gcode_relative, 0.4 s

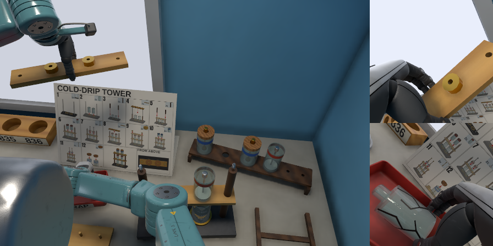R 479 155 42, 0 2 -100, 98 22 0, 48, tips 16 16 124, 24 78 125, 7 79 126. L 561 124 465, 0 0 -100, -90 -43 0, 53, tips 15 -13 124, 24 -81 125, 6 -81 125. Base. Camera 15 -220 894, 68 8 -73, 12 -99 1

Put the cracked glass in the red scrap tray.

T1 G91 G1 X0.3 Y-2.1 Z-4.8 A-0.6 B-0.1 C0.0 S50.7
T1 M100 (thumb) -0.7 -18.7 3.0
T1 M100 (index) 1.0 10.6 0.8
T1 M100 (middle) 0.5 11.7 2.3
T2 G91 G1 X0.0 Y0.0 Z0.0 A0.0 B0.0 C0.0 S37.9
